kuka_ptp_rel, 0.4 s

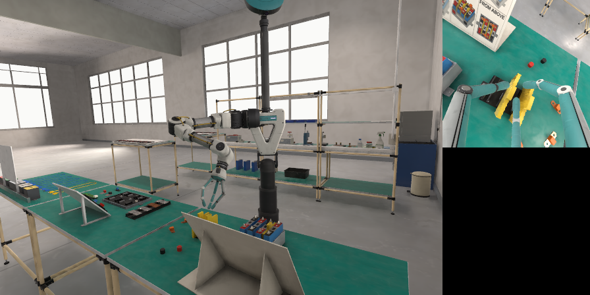R joints 88 67 -113 129 -143 77 14, 463 -332 163, 51 -28 -82, -49 -87 -1, 32, tips 0 -22 200, 19 11 199, -20 11 199. Torso joints 542. Base. Camera 1608 -116 622, -98 -12 -14, -12 99 -4

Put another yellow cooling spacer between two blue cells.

PTP_REL {A1 -0.10, A2 0.14, A3 0.02, A4 -0.09, A5 0.06, A6 -0.17, A7 -0.30}
